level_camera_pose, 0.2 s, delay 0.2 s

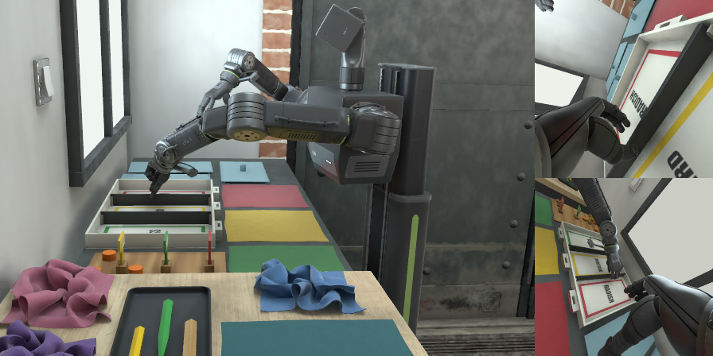R -145 269 1782, 0 100 0, -75 0 -66, 81, tips 13 -10 103, 18 89 104, 3 90 105, -11 90 102, -24 88 86. L -309 454 1587, -44 90 6, 9 11 -99, 26, tips 12 -20 105, 20 -59 105, 5 -59 105, -8 -34 55, -18 -32 50. Base. Camera 501, 1 25 97, 100 -3 0
R464567695500600500425500434081t500500500i500500500m500500500r500500500l500500500 L423613647456590506509511401026t500500500i500500500m500500500r500500500l500500500 B500500500

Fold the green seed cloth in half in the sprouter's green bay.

R464556696500600500425500434081 L423602646456590506509511401026l501499500
